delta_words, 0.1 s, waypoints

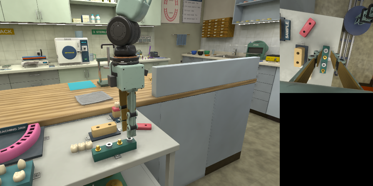R -47 316 556, 0 100 0, 45 0 -89, 40. Camera 408, 0 31 95, 100 1 0

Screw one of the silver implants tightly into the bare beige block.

R right 0 tipaway 0 close 1
